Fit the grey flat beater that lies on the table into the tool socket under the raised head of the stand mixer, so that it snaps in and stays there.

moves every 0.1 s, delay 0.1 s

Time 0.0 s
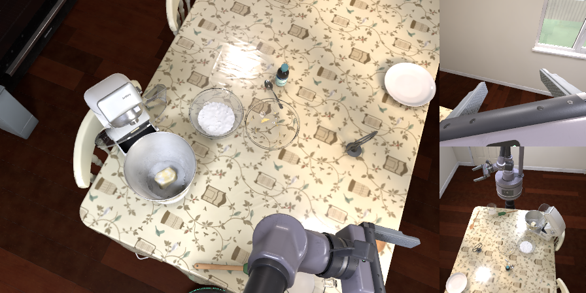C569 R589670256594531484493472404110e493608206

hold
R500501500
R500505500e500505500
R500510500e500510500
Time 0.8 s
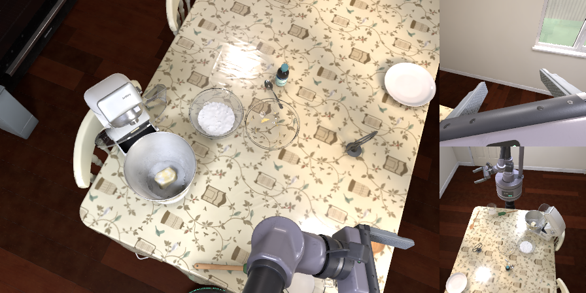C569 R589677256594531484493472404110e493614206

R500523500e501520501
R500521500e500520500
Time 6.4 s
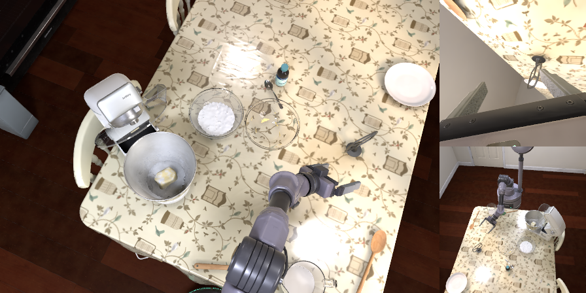C569 R600786337578554531442545567110e520697262

R513521533523509506500
R513521532522508506500
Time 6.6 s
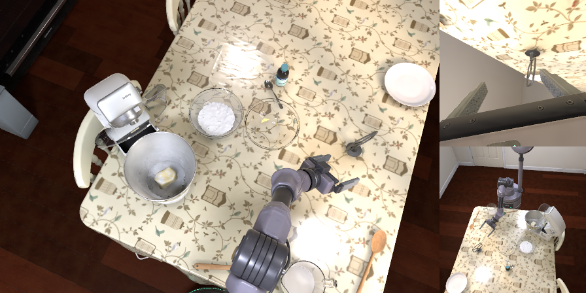C569 R602791344578552535445529578110e523703267

R512517527519506504500
R509513520514504503500
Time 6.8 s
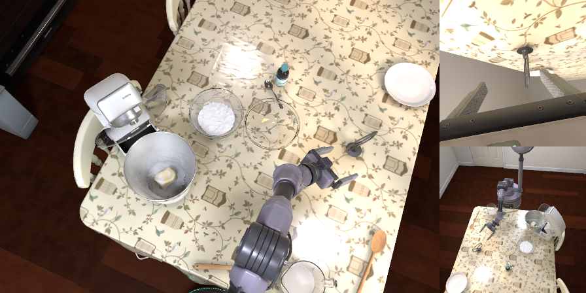C569 R605796351578550538450513586110e525710271

R505507511508502502500
hold
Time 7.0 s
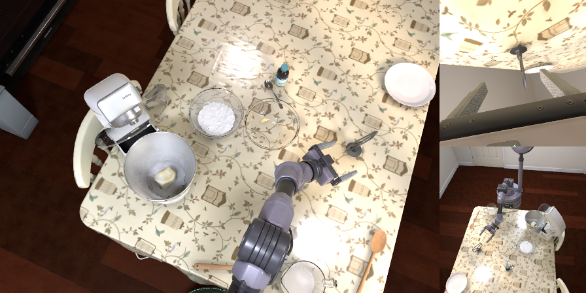C569 R607799356578548540454502589110e527715274

hold
hold
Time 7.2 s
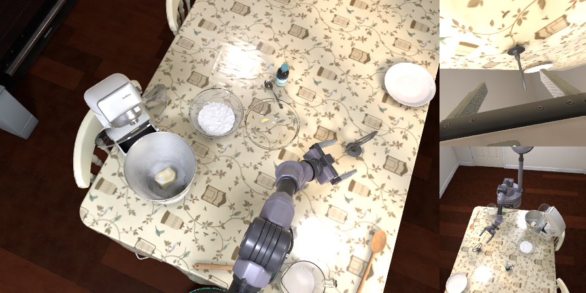C569 R608800356578547541454500589110e527716274

R505504507500500498481
R511509514501500497465
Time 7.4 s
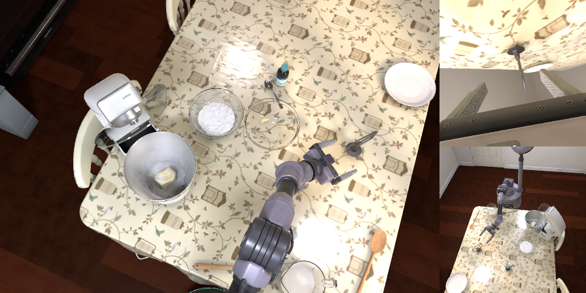C569 R608800356578547541454500589110e527716274

R514512519502500497500
R514512519502500496460
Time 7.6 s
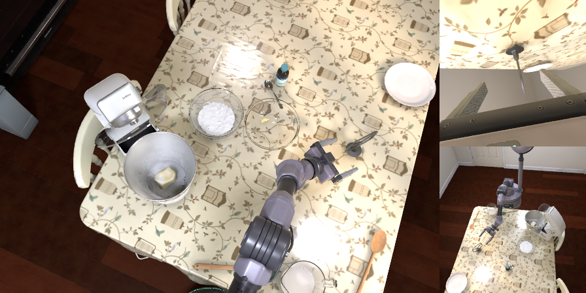C569 R610802360579545541454500589109e528721276

R516512518502499497467
R518512516501499498476
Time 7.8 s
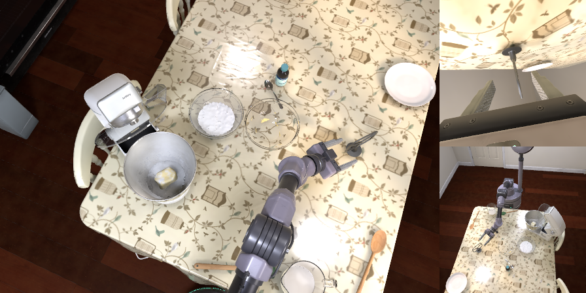C569 R613804364581543541455500589069e529727279

R523512515
R526513515
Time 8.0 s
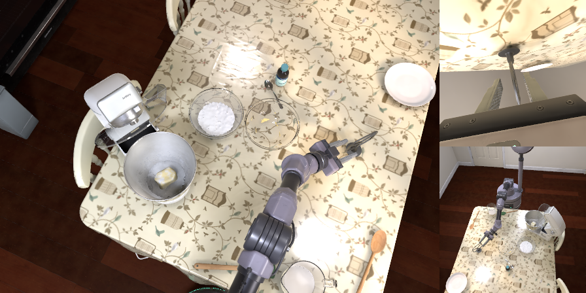C569 R617807367581541542454500589045e531734280

R526513514
R522511512
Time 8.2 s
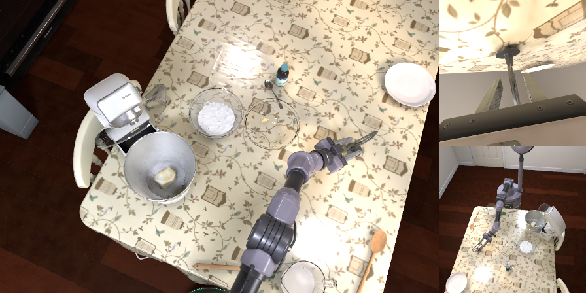C569 R623810370581541542454500589045e534743281

R517508509
R512506506
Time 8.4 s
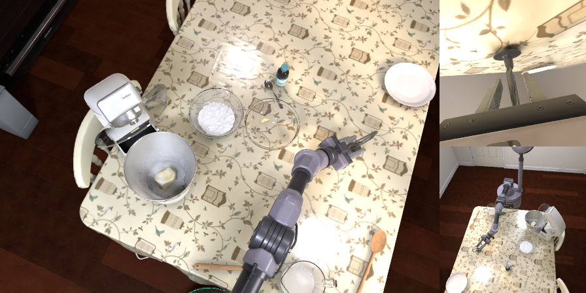C569 R628812373581541542454500589045e536753281

R506503504
hold
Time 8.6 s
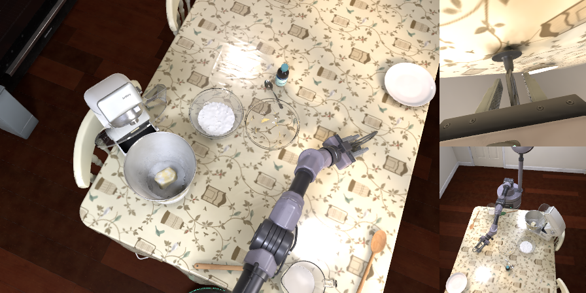C569 R630814374581541542454500589045e537760281

hold
R501500500501500499460
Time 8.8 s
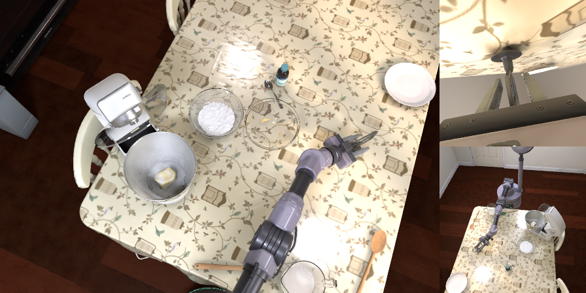C569 R631814375581541542454500589045e537762281

R501500500500500500460
R500500500500500500460
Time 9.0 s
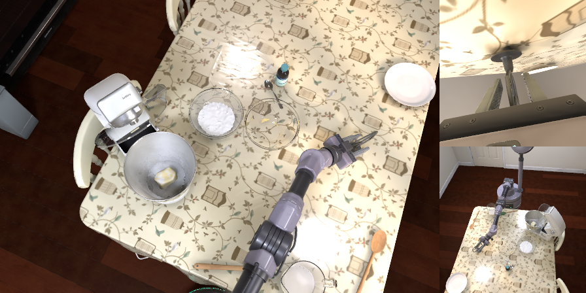C569 R631814375581540542454500589045e537762280

hold
R500499500500500500466
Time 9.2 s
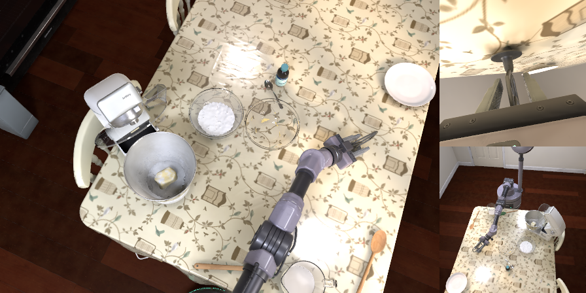C569 R631814375581541542454500589034e537762280

R500500500
hold
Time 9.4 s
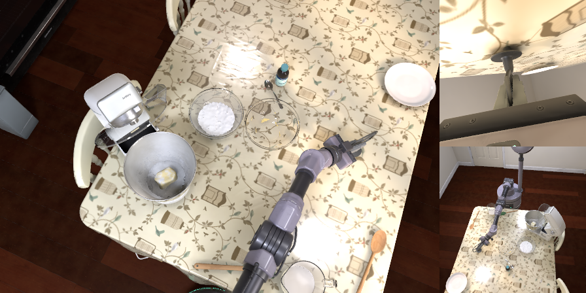C569 R631814375581541542454500589005e537762280

hold
R500499500
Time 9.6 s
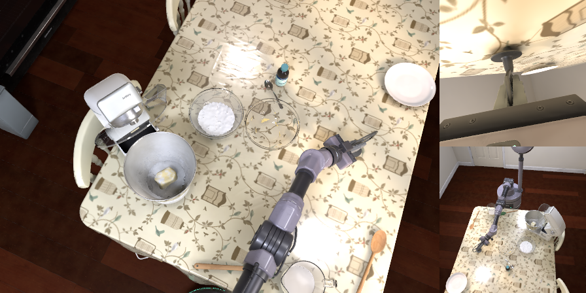C569 R631814375581541542454500589005e537762280

R500494500
R500487500
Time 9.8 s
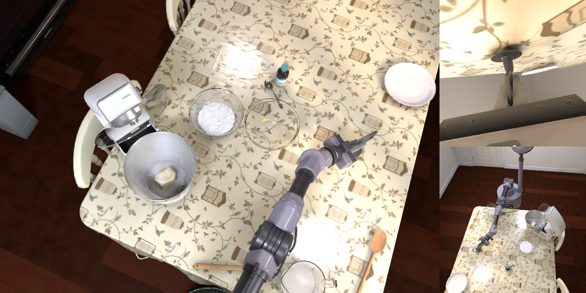C569 R631814375581541542454500589005e537762280

R500477500
R500469500
